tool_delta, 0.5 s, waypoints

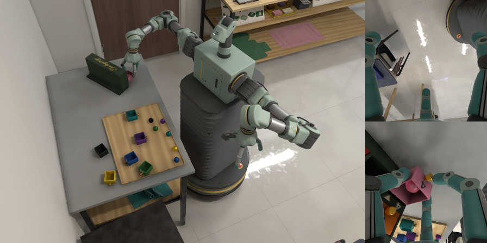R -310 1410 1502, -13 97 -19, 99 11 -13, 44, tips 0 -37 147, 18 11 144, -27 17 147. L 263 1157 755, 0 100 0, -62 0 78, 142, tips 0 82 147, 71 -41 147, -71 -41 147. Base. Camera 1467, 1 79 62, 100 -1 0

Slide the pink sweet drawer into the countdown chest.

R486496503500500500485t500508498i501500500m506489497 L500500500500500500500 B500500500
